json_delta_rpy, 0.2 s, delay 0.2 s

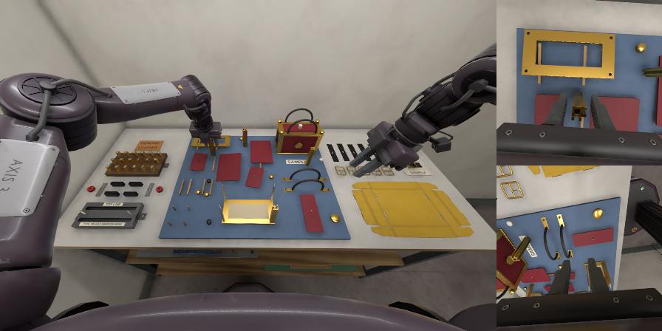R 435 -303 215, 3 34 -94, -100 9 0, 26. L 680 157 79, 26 -2 -97, -5 -100 0, 36. Base. Head 0 50. Camera 133 -2 588, 64 0 -77, 0 -100 0

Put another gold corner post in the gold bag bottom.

{"left": {"position": {"x": 0.5, "y": 0.0, "z": 0.1}, "grip": 0.00}}
